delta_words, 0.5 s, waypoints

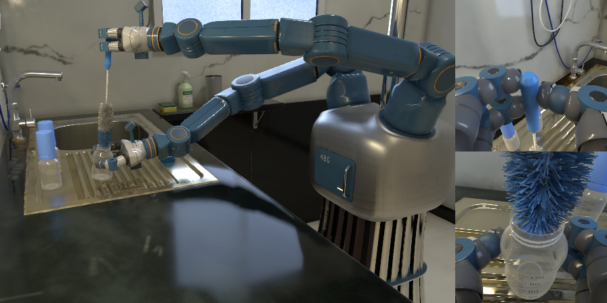R -342 351 1035, -91 11 -41, -42 -6 91, 41, tips 0 -31 114, 15 32 117, -15 34 117. L -295 41 1046, -97 3 25, 25 6 97, 9, tips 0 15 105, 16 -16 108, -15 -16 108. Camera 402, 0 30 95, 100 0 0

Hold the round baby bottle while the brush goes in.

R right 0 close 15t500521490i500481492m500479492 L left 5 down 38 near 2 tipaway 1 ccw 4 close 9t500488490i500511493m500512492
